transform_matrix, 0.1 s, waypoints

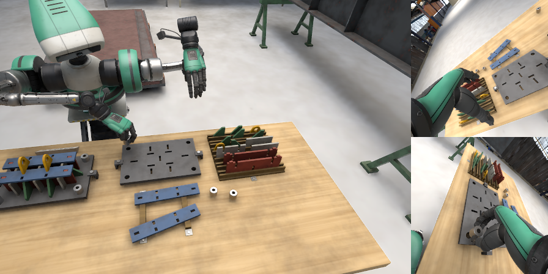R 355 151 76, -1 0 -100, 39 92 0, 21, tips 16 27 124, 24 63 126, 6 63 125, -10 43 56, -22 42 51. L 343 424 289, 0 0 -100, -100 0 0, 96, tips 15 12 123, 21 -106 124, 4 -106 125, -13 -107 122, -28 -104 102. Base. Camera 1152 257 794, -70 21 -68, 25 97 4
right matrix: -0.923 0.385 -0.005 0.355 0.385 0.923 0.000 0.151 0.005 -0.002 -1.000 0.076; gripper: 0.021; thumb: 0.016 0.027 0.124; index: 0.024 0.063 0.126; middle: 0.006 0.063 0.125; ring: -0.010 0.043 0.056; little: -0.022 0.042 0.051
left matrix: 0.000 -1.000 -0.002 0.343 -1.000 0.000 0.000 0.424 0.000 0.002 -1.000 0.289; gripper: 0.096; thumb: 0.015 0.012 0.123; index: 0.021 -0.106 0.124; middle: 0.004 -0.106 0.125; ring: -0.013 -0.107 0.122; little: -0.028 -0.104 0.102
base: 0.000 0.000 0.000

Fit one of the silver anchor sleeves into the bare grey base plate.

right matrix: -0.920 0.392 0.001 0.355 0.392 0.920 -0.004 0.151 -0.003 -0.003 -1.000 0.064; gripper: 0.006; thumb: 0.017 0.040 0.121; index: 0.023 0.056 0.124; middle: 0.006 0.057 0.123; ring: -0.010 0.042 0.056; little: -0.021 0.041 0.051
left matrix: 0.000 -1.000 -0.001 0.343 -1.000 0.000 0.000 0.423 0.000 0.001 -1.000 0.290
